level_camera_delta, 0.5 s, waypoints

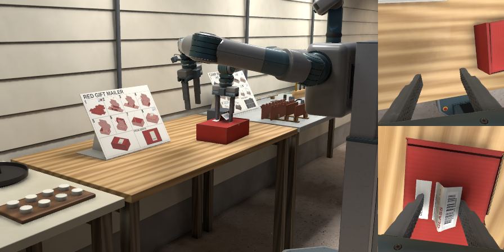R 179 440 2272, -3 100 2, 84 3 -54, 65. L 18 321 1990, 10 98 14, 54 -17 82, 71. Base. Camera 534, 0 21 98, 100 0 0

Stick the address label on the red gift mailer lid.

R500488500500500499461 L499501501500500500500 B500500500
